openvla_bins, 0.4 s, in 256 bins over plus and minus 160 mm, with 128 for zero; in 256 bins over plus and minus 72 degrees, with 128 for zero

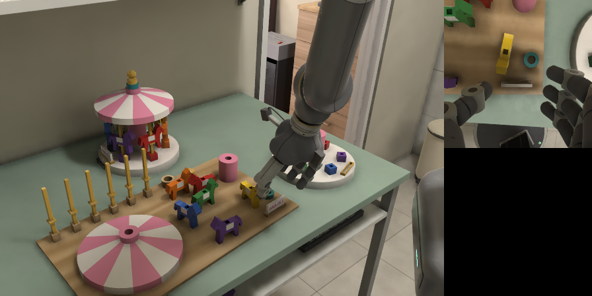R 128 76 955, -19 68 71, 75 -36 55, 73, tips 0 -49 176, 30 48 178, 0 48 178, -30 48 178. Base. Camera 635, 1 -87 -50

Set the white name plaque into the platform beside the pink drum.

127 130 129 130 128 128 123 128 128 128 128 128 128 128 128 128 128 128 128 128 128 128
